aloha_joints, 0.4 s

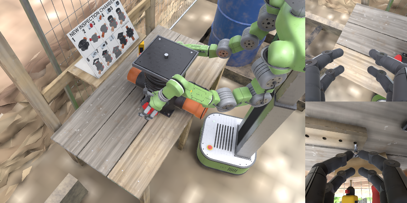R joints 5 16 16 47 15 -51 -79, 681 -242 74, 57 -3 -82, 5 100 0, 8, tips 18 -12 147, 18 12 147, -18 11 146, -18 -10 146. L joints 26 -5 80 57 48 -120 112, 589 414 455, 55 14 -82, 10 -99 -10, 45, tips 19 30 147, 18 -31 146, -18 -31 147, -18 31 147. Torso joints 706. Base. Camera 383 1004 1474, 15 -53 -83, -96 -27 0
[0.457, -0.082, 1.390, 0.994, 0.838, -2.100, 1.952, 0.36, 0.019, 0.030, 0.147, 0.018, -0.031, 0.146, -0.018, -0.031, 0.147, -0.018, 0.031, 0.147, 0.083, 0.282, 0.274, 0.819, 0.262, -0.895, -1.384, 0.06, 0.018, -0.012, 0.147, 0.018, 0.012, 0.147, -0.018, 0.011, 0.146, -0.018, -0.010, 0.146, 0.706, 0.000, 0.000, 0.000]

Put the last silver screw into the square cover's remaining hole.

[0.457, -0.082, 1.390, 0.994, 0.838, -2.099, 1.952, 0.36, 0.019, 0.030, 0.147, 0.018, -0.031, 0.147, -0.018, -0.031, 0.146, -0.018, 0.031, 0.147, 0.082, 0.272, 0.286, 0.832, 0.267, -0.914, -1.377, 0.03, 0.018, -0.011, 0.146, 0.018, 0.010, 0.146, -0.018, 0.011, 0.146, -0.018, -0.009, 0.146, 0.706, 0.000, 0.000, 0.000]
